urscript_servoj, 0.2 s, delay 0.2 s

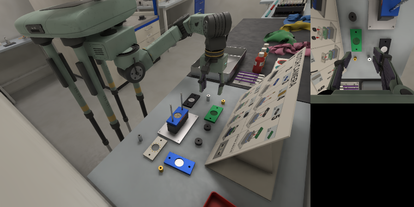R joints -66 106 68 118 66 101 41, 613 23 125, 0 0 -100, -99 15 0, 60. Torso joints 611. Base. Camera 722 -529 532, -46 62 -64, 86 48 -16
servoj([-1.1507, 1.8444, 1.1914, 2.0577, 1.1498, 1.7622, 0.7209])
rq_move(128)
set_torso([0.611])
set_base([0.000, 0.000, 0.0000])

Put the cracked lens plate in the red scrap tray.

servoj([-1.0494, 1.9934, 1.0318, 2.0718, 0.9269, 1.7881, 0.5073])
